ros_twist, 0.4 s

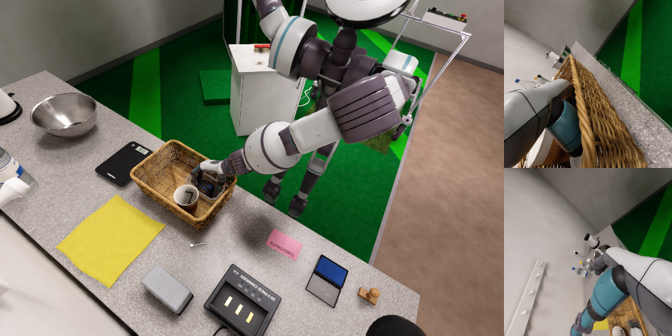R 368 -363 707, 95 4 -30, -8 -92 -38, 119, tips 21 -14 152, 30 130 154, 6 130 155. L 527 -236 50, 35 -7 -94, 1 100 -7, 66, tips 21 -11 153, 29 -98 154, 5 -96 154. Camera 959 160 916, -57 -27 -78, -54 84 10

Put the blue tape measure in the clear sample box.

right_twist: {linear: {x: 0.000, y: 0.000, z: 0.000}, angular: {x: 0.00, y: 0.00, z: 0.00}}
right_gripper: {position: 0.119}
right_thumb: {thumb_x: 0.000, thumb_y: 0.000, thumb_z: 0.000}
right_index: {index_x: 0.000, index_y: 0.000, index_z: 0.000}
right_middle: {middle_x: 0.000, middle_y: 0.000, middle_z: 0.000}
left_twist: {linear: {x: -0.001, y: 0.000, z: -0.002}, angular: {x: 0.00, y: 0.00, z: 0.00}}
left_gripper: {position: 0.051}
left_thumb: {thumb_x: 0.000, thumb_y: 0.000, thumb_z: 0.000}
left_index: {index_x: 0.000, index_y: 0.000, index_z: 0.000}
left_middle: {middle_x: 0.000, middle_y: 0.000, middle_z: 0.000}
